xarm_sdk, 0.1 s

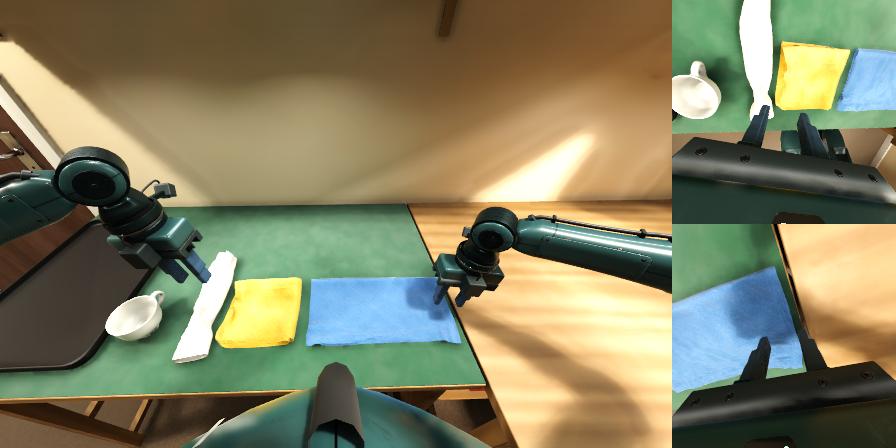R 405 -254 847, -1 6 -100, -9 -99 -6, 40. L 378 264 968, 3 -16 -99, -12 -98 15, 40. Base. Head 0 40. Camera 115 0 1312, 77 0 -64, 0 -100 0
right.set_servo_cartesian([404.6, -253.8, 847.2, -176.6, 1.0, -4.9])
right.set_gripper_position(308)
left.set_servo_cartesian([378.4, 264.1, 967.7, 171.1, -2.9, -6.6])
left.set_gripper_position(307)
base.move(0.0, 0.0, 0.0)
head.move(0.0, 40.0)

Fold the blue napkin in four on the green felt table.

right.set_servo_cartesian([407.4, -253.2, 838.0, -176.9, 0.5, -2.7])
left.set_servo_cartesian([384.2, 277.0, 970.3, 170.9, -1.4, -3.9])
base.move(0.0, -0.1, 0.0)
